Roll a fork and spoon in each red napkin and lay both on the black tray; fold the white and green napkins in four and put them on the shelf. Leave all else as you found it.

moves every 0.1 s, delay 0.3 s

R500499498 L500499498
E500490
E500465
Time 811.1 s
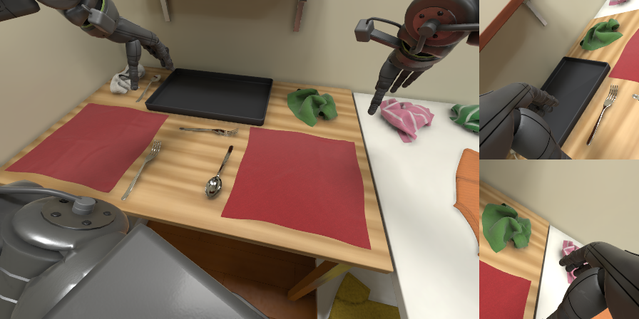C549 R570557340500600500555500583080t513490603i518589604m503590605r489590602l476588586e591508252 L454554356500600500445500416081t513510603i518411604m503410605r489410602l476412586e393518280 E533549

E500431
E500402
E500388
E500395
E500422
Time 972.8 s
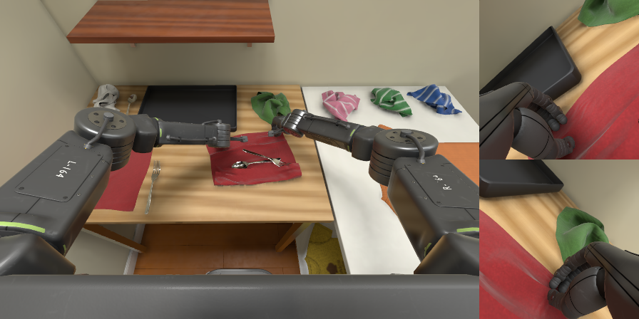C557 R537660384497600504483495598002t513535602i518548604m503551603r489548602l477550592e577581303 L485660372501600503517503402018t513474604i517443606m504444605r490444602l477442592e438575309 E500557

R500504498t499494502i500504501r500503500l500503500 Li500509497
R500504498t499493502i500502501m500500501r500501500l500501500 Lt501489495i500506498m500504499r500502500l500502500
Rt500492502 Lt501491496i500506498r500502500
R500503498t500491502 L500503499t501491496i499507498m500502500r500502500l500502500
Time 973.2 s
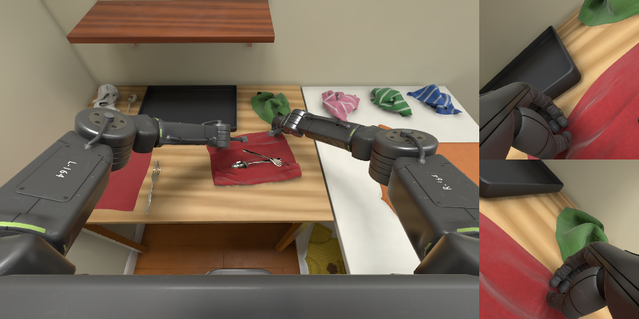C557 R537660384497600504483495598007t513532603i518552605m504552604r489553602l477555592e577581303 L485660372501600503517503402000t514462601i518451604m504449603r490449602l477448592e438575309 E500557

Rt500490503 Lr500502500
Rt499490502m500501501 Lt500493497l500502500
Rt500496502i500498501m500498501r500498500l500497500 Lt501492497m500501500
Rt500502500i500496499m500499500r500494500l500494500 Lt501490496i500508498m500502500r500501500
Rt501511496i500492497m500496498r500494500l500494500 Lt501489496
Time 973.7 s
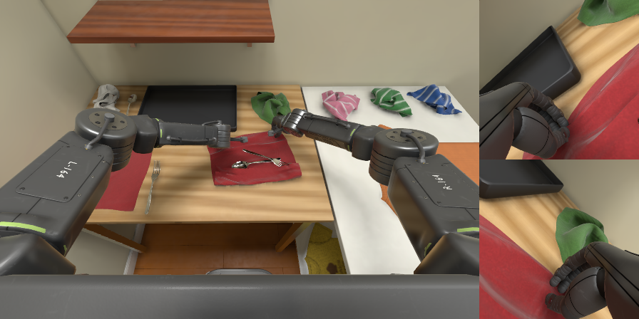C557 R537660384497600504483496598010t513530604i518552605m504552605r489553602l477555592e577581303 L485660372501600504517504402000t514462601i517451604m504452603r490452602l476451592e438575309 E500557

Rt502520492i499488495m500494497r500494500l500494500 Lt501489495i500509497r500501500
R500503499t502517493 Lt501488495m500502499r500502500l500501500
Rt502514494 Li500510497m500503499
hold
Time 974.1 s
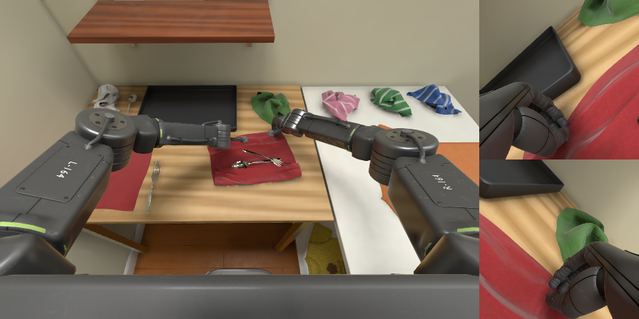C557 R537660384497600504483496598001t513535602i517547604m504549604r489547602l476549592e577581303 L485660372501600504517504402000t514462601i517451604m503453604r490453602l476452592e438575309 E500557

Rt502514494i500491497m500499500 Ll501501500
R501503499r500499500 Lt501487494m500503499r500501500l501502500
Rm500499500 L500503498i499510496
Rt504513494i500490497m500498500l500499500
Rr500499500
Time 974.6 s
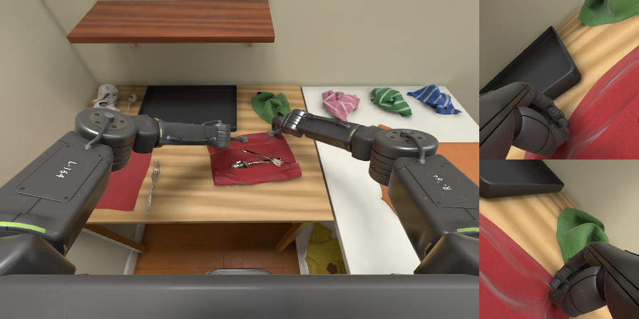C557 R537660384497600504483496598000t511538602i517547604m504545603r489545602l476546592e577581303 L485660372501600504517504402000t514462602i518452604m503454604r490455602l477453592e438575309 E500557

hold
Rt504511495i499492497m500497499r500498500l501499500
hold
Rm500496499
Rl500499500
hold
Rt504512495
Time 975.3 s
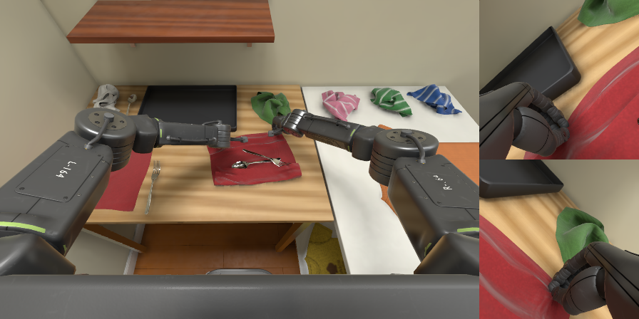C557 R537660384497600504483495598000t511541601i517544604m503545604r489542602l477544592e577581303 L485660372501600504517504402000t513462602i517451604m503454604r490456602l477455592e438575309 E500557

hold
Ri500491497
R501500497i500491496r500499500l500499500 L499501498
R501497496t505512494m501496499 L500498497
R501494495499500499500t504513494i500490496 L500494496
R500490494m501495498l500499500 L500490494
R501487493 L500487493
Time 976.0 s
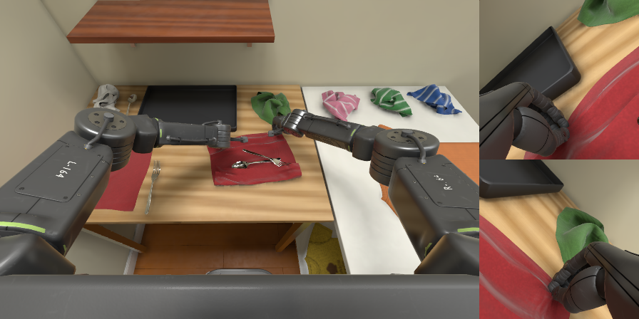C557 R537660383497600504483496598000t510541601i517544604m503545604r489541602l477543592e578581303 L485660372501600504517503402000t513462602i517451604m503454603r490456602l477455592e438575309 E500557

R500486492r500499500 L500487493
R501486491499500500500 L500488493
R501487490 L501488492
R501490491 L501489492
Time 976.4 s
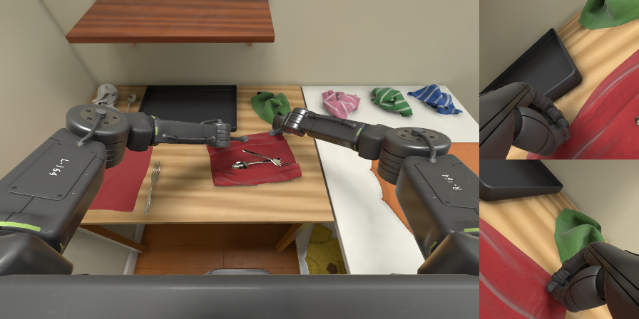C557 R538657381498600503483497598000t511542601i519543605m503545605r489541602l477542592e581580302 L485657370501600503517503402000t513462602i517451604m503454603r490456602l477455592e436573308 E500557

R500494494
Rr500502500l500502500
hold
Rt503507497i498494497m500496498
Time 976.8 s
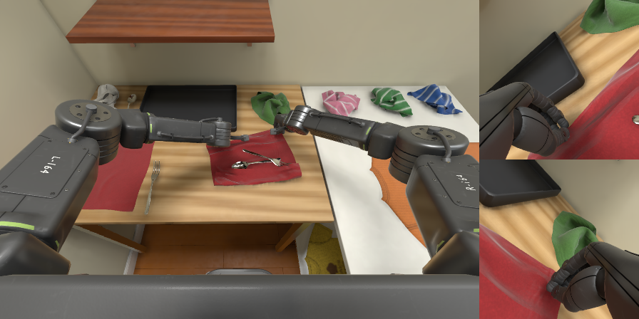C557 R538653379498600502483497598000t511542601i519543605m503545605r489540602l477542592e585577301 L486653367501600503517503402000t513462602i517451604m503454603r490456602l477455592e433571309 E500557

Rt502498501i499499500m500499500
Rt501495501i499500500
hold
Ri500499500
Rt501498501i500501500m500501500r500502500l500501500
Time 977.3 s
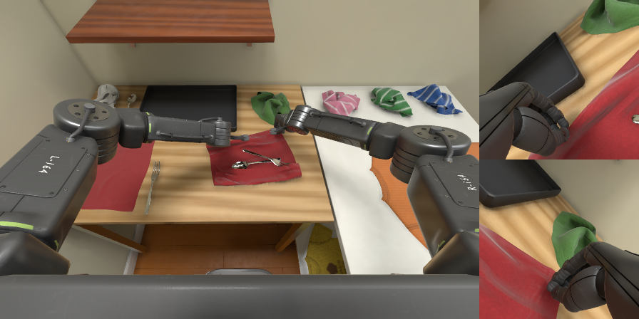C557 R538653378498600502483498599000t511540602i518544605m503545605r489542602l477544592e585577301 L486653367501600503517503402000t513462602i517451604m503454603r490456602l477455592e433570309 E500557

Rt501494501i500504500m500503500r500505500l500505500
R499499499501500500500t501491502i500506501m500505501r500507500l500506500
Rt501493501i500505500m500504500r500506500l500505500
Rt501493501i500506500m500506500r500508500l500507500
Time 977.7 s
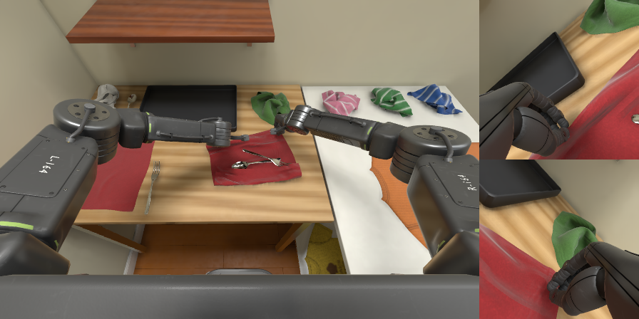C557 R538653378498600502483498599000t511536603i518545605m503546605r489544602l477545592e585577301 L486653367501600503517503402000t513462602i517451604m503454603r490456602l477455592e433570309 E500557

R499500498501500500500t500497501i500502500m500503500r500504500l500504500
Rt500493500i500507500m500507500r500507500l500507500
R499500499501500500500t500497500i500502500m500503500r500502500l500503500
R499499499501500500500t500493500i500507500m500507500r500507500l500508500
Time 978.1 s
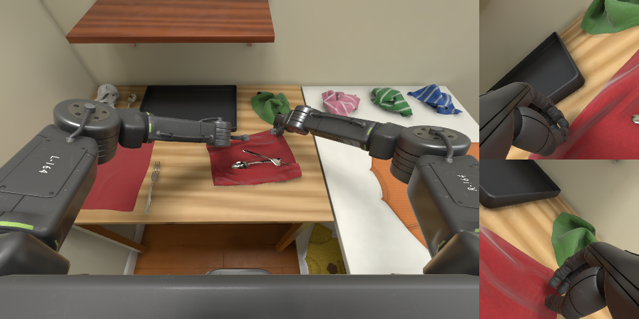C557 R538653379498600503483497598012t512527604i518552605m503552605r489552602l477553592e586577300 L486653367501600503517503402000t513462602i517451604m503454603r490456602l477455592e433570309 E500557

Rt500498500i500502500m500502500r500502500l500503500
R499499498501500500500t500493500i500507500m500506500r500507500l500507500
R499500499501500500500t500498500i500502500m500501500r500502500l500501500
Rt500493500i500506500m500506500r500506500l500506500
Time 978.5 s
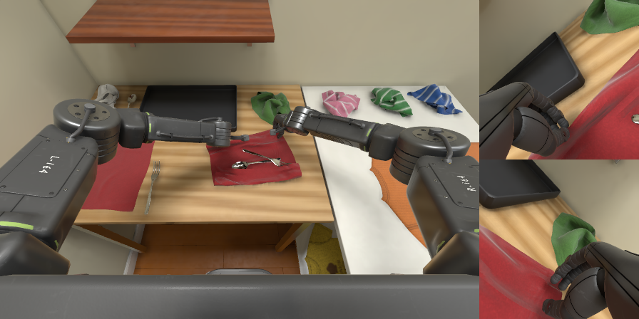C557 R538653379498600504483496598022t512522604i518557606m503557605r489557602l476559592e586578300 L486653367501600503517503402000t513462602i517451604m503454603r490456602l477455592e433570309 E500557

R499500499501500500500t500498500i500501500m500502500r500501500l500502500
Rt500493500i500507500m500507500r500507500l500507500
R499499499501500500500t500498500i500502500m500502500r500502500l501502500
R499499499t500493500i500507500m500506500r500507500l501506500
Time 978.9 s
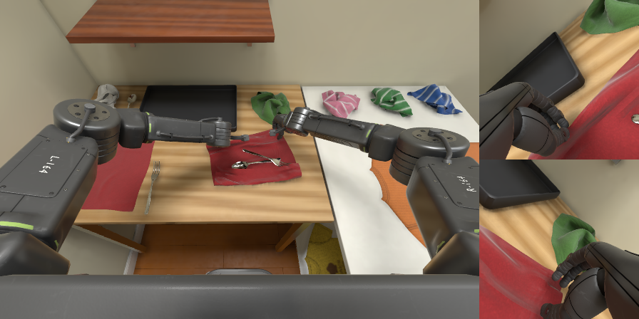C557 R537653379498600505483495598032t512517604i518562606m503562605r489562602l476564592e586578300 L486653367501600503517503402000t513462602i517451604m503454603r490456602l477455592e433570309 E500557

R498500499501500500500t501498500i500501500m500502500r500501500l500501500
Rt501493500i500506500m500507500r500506500l500506500
Rt500494500i500506500m500506500r500506500l500505499
R499502499
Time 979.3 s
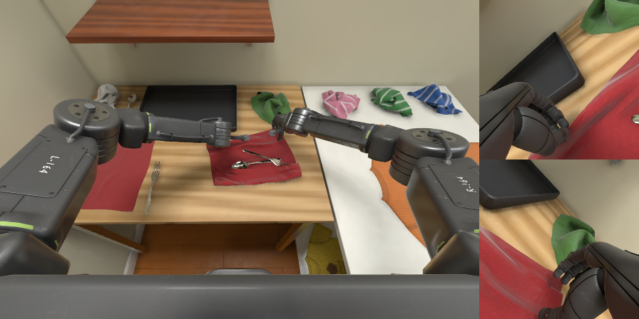C557 R537653379498600506483494598044t512511604i518568606m503567605r489568603l477570592e585578300 L486653367501600503517503402000t513462602i517451604m503454603r490456602l477455592e433570309 E500557

R499506499l500502499
R498510499t500499500
R498512499
R498512499
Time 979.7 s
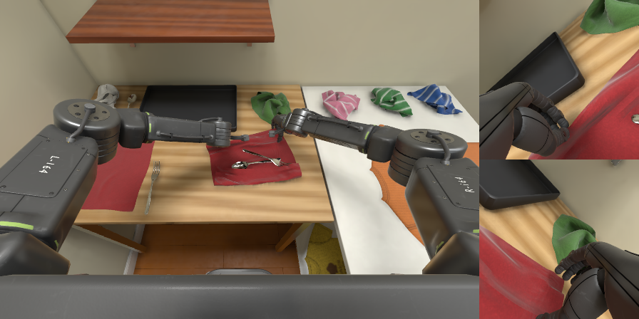C557 R537654379498600506483493598054t512506604i518573606m503573605r489574603l477573592e585579300 L486653367501600503517503402000t513462602i517451604m503454603r490456602l477455592e433570309 E500557

R499511499
hold
hold
hold
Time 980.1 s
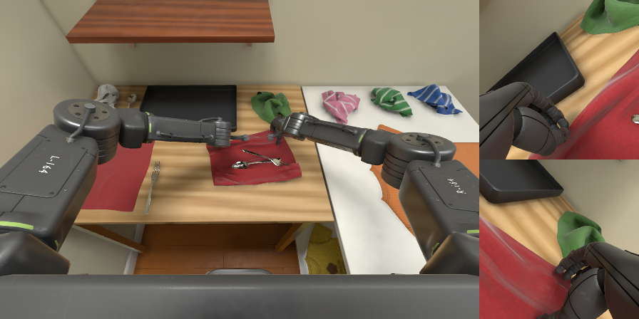C557 R536659379497600506483494598055t512505604i518573606m503573605r489574603l477573592e582582300 L486653367501600503517503402000t513462602i517451604m503454603r490456602l477455592e433570309 E500557

R499501498 L500499499
R499503499
R499505498
hold
R500504498t501500500
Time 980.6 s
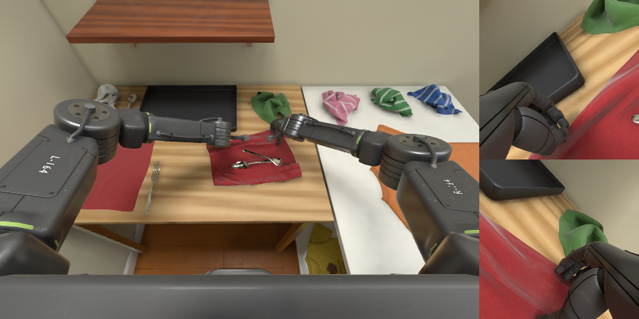C557 R536659379498600506483494598055t512505604i518573606m503573605r489574603l477573592e582582300 L486653367501600503517503402000t513462602i517451604m503454603r490456602l477455592e433570309 E500557

hold
hold
Rt502499501
hold
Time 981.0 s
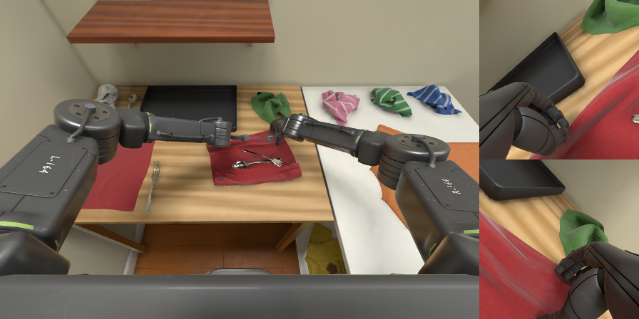C557 R536659380498600506483494598055t512505604i518573606m503573605r489574603l477573592e582582301 L486653368501600503517503402000t513462602i517451604m503454603r490456602l477455592e433570309 E500557

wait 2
Rt502499500
hold
R500504498500500501500
R500504499499500501500t503499500
R500504499498500500500
R500504499497500500500
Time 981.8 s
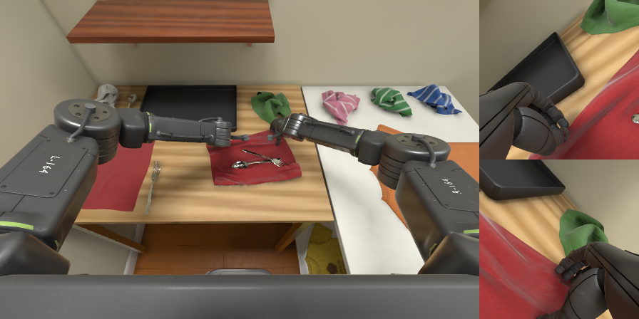C557 R536659380498600505483494598055t512505605i518573606m503573605r489574603l477573592e582582301 L486653368501600503517503402000t513462602i517451604m503454603r490456602l477455592e433570309 E500557

R500503499
hold
hold
R500503498501500500500
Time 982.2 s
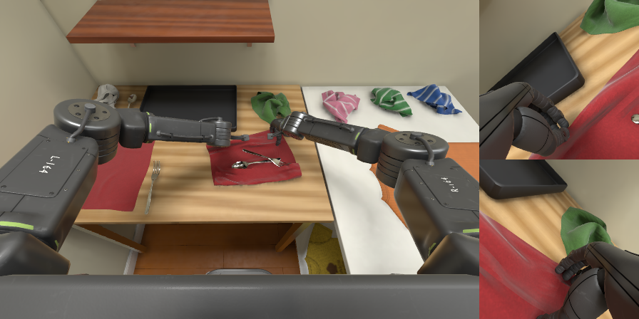C557 R536660380497600501483498598055t512505604i518573606m503573605r489574603l477573592e580581301 L486653367501600503517503402000t513462602i517451604m503454603r490456602l477455592e433570309 E500557

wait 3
R500503498500500500500
R500503498499500499500
R500504499498500499500
Rt502498500
hold
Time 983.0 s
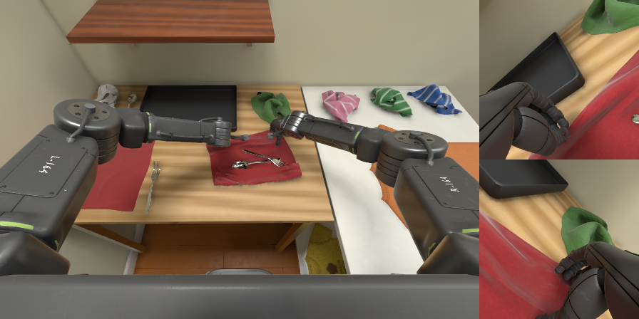C557 R536660380498600501482499598055t513505604i518573606m503573605r489574603l477573592e580581302 L486653367501600503517503402000t513462602i517451604m503454603r490456602l477455592e433570309 E500557

R500503498499501500500
Ri499501500m500501501
R500504498t500500501
Rt499501500
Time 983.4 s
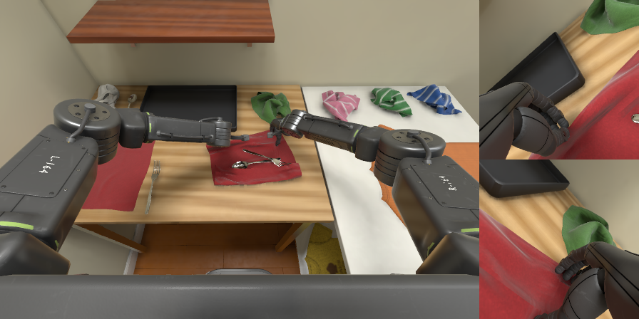C557 R537660380498600500482500598056t514504604i518573606m503573605r489574603l477573592e580581302 L486653368501600503517503402000t513462602i517451604m503454603r490456602l477455592e434570310 E500557

Rt498501500m500502501
Rm500500501r500498500l500501500
Rt499511500i500494500m500496500r500494500l500495500
Rt500519499i500490500m500494500
Rr500495500
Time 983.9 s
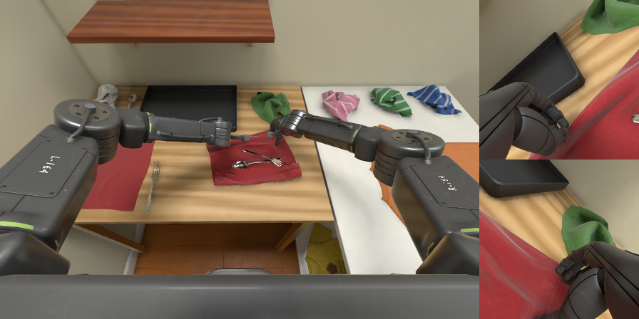C557 R537660380498600500483500599056t513504605i517574606m503573605r489574603l477574592e579581302 L486653368501600503517503402000t513462602i517451604m503454603r490456602l477455592e434570310 E500557

Rt501512499m500494500r500494500l500496499
Rt500505499i500493499m500493500r500491500l500493500
Rt499500500r500491500l500492500
Rt499498500m500495500l500494500
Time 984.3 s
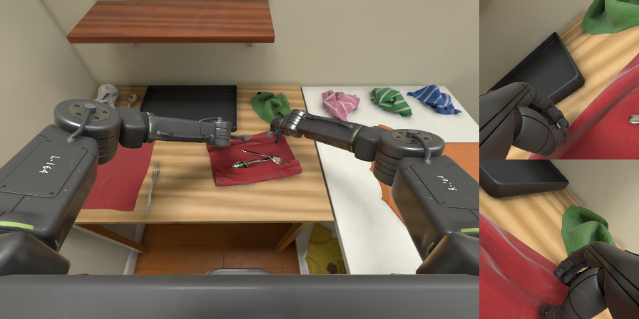C557 R537660380498600500483500599036t513519604i517568606m503568605r489568603l477568592e579581302 L486653368501600503517503402000t513462602i517451604m503454603r490456602l477455592e433570309 E500557

Ri500496500r500496500l500496500
Rr500497500l500497500
Rt500497501m500498501
Rl500498500
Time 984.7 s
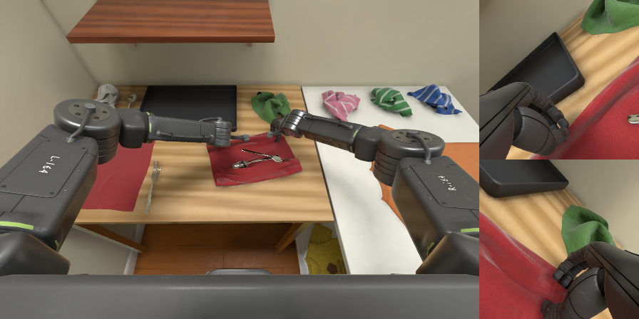C557 R537660380498600500483500599028t513520604i517562605m503561604r489557603l477559592e579581302 L486653367501600503517503402000t513462602i517451604m503454603r490456602l477455592e433570309 E500557

hold
Rr500498500l500498500
hold
Rt500496501i500501501m500502501r500503500l500503501
Rt499491501i500507501m500508501r500511500l500510501
Rt500487500i500511500m500513500r500513500l499517500
R500504497t500487500i500512500m500513500r500514499l500514499
Rt500489500i501511500m500511500l500509498
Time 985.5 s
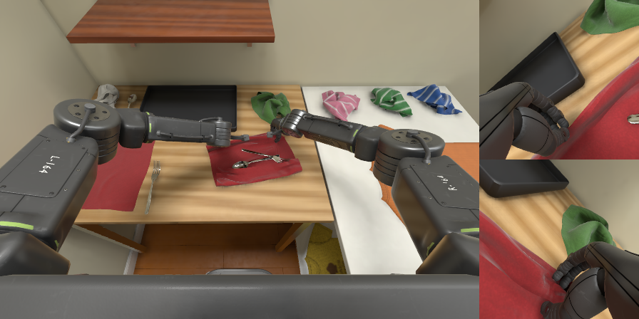C557 R537660380498600500483500599028t513519604i517561605m504559605r489556603l477558593e579581302 L486653367501600503517503402000t513462602i517451604m503454603r490456602l477455592e433570309 E500557

Rt500492500i501508500m500508501
Ri501506500m500507501r500502500
Rt500500499i500501500m500502501r500499500l500499500
R500503498t500510500i500495500m500499501r500495500l500494500
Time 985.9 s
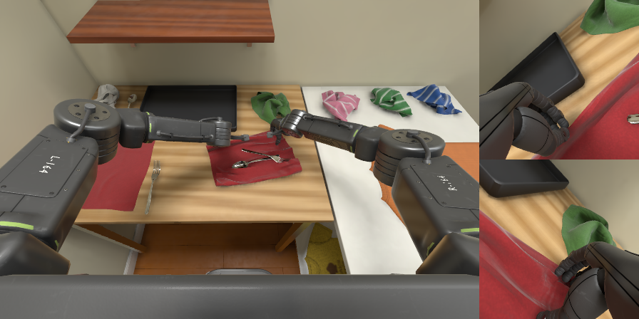C557 R537660380498600500483500599053t513506605i517572605m503572604r489571602l477574592e579581302 L486653368501600503517503402000t513462602i517451604m503454603r490456602l477455592e433570310 E500557

Rt501519499i499489500m500496500
Rt501525497i499486499m500493500
R500504498t502522496i500487499m500492500r500496500l500497500
Rt501512497i500489499m500492500r500493500l500494500
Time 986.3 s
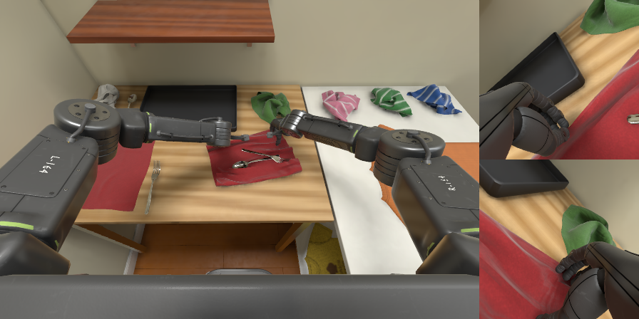C557 R537660380498600500483500599052t513508604i518573605m504572605r489569602l477571592e579581302 L486653368501600503517503402000t513462602i517451604m503454603r490456602l477455592e433570309 E500557

Rt500503499m500493500r500492500l500493500
Rt499496501i500498500m500497500r500496500l500496500
Rt499488503i500504501m500502501r500502500l500502500
Rt499484503i500507501m500505501r500506500l500506500
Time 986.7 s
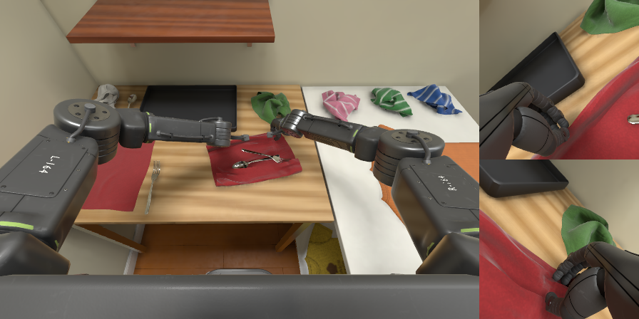C557 R537660380498600500483500599018t514530601i517560604m504563604r489563602l477565592e579581302 L486653367501600503517503402000t513462602i517451604m503454603r490456602l477455592e433570309 E500557

Rt499486502i500508501m500505501r500506500
Rt499488501i500509501m500505501
Rt500490501i500507501m500504501
Rt500491501i501506501
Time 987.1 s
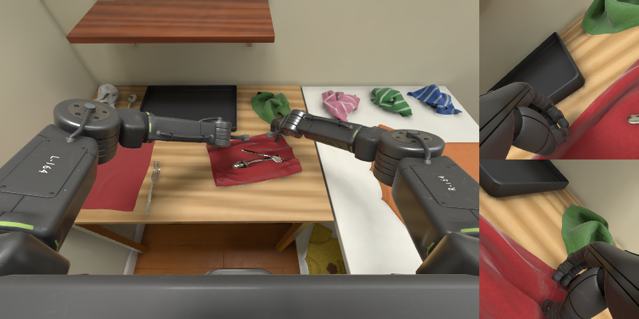C557 R537660380498600500483500599032t513519604i517562605m504564604r489565602l476567592e579581302 L486653368501600503517503402000t513462602i517451604m503454603r490456602l477455592e433570310 E500557

Rt500497501i501502501m500500501r500498500l500498500
Rt500500501i500501500m500501500
Rt501508499i500496499m500499500r500493500l500494500
Rt501515497i500493499m500497500
R500504498t502518496i500491499m500495500
Rt502519494i500490498m500494499r500497500l501497500
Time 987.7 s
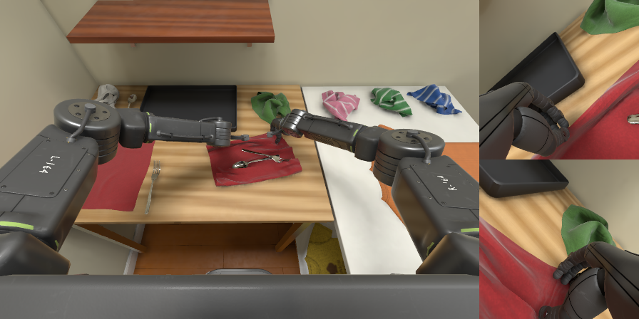C557 R537660380498600500483500599037t513515605i518564605m504565605r489565602l476567592e579581302 L486653368501600503517503402000t513462602i517451604m503454603r490456602l477455592e433570310 E500557

Rt501513496i500491498m500493499r500496500l501496500
Rt500509497i500492498m500494499r500495500l500495500
Rt498486505i500505502m500502502r500499500l500499500
R500502497t498484506i500505503m500499503r500499500l500499500
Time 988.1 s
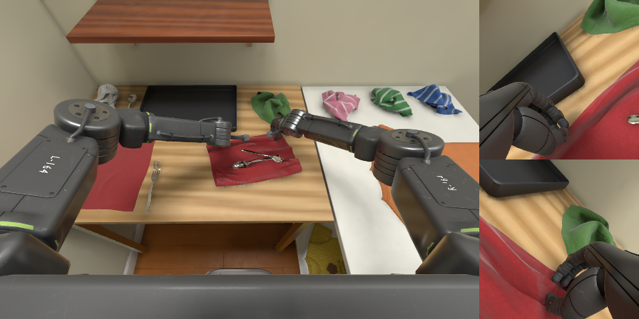C557 R537660380498600500483500599013t514532601i517556604m504561604r489559602l477562592e579581302 L486653367501600503517503402000t513462602i517451604m503454603r490456602l477455592e433570309 E500557

R500503497t499490504i500505502m500503502r500498500l500497500
Rt501507498i500499500m500500501r500497500
Rt502518494i500493498m500498499r500496500l500496500
Rt502518493i500492497m500497499
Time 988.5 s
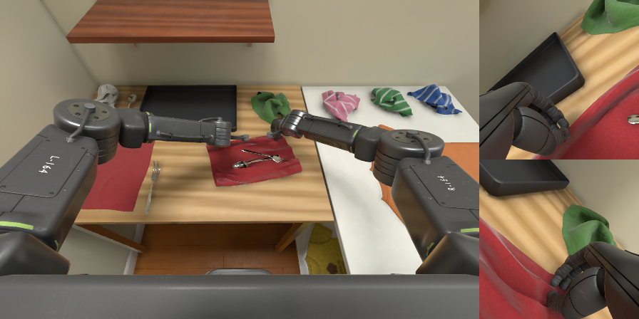C557 R537660380498600500483500599014t513528603i517552604m504556604r489556602l477558592e579581302 L486653368501600503517503402000t513462602i517451604m503454603r490456602l477455592e433570309 E500557

Rt501512495i500493498m500497500
Rr500499500l500499500
Rl500499500
R499504497t501508497i499494499m500499500r500499500l500498500
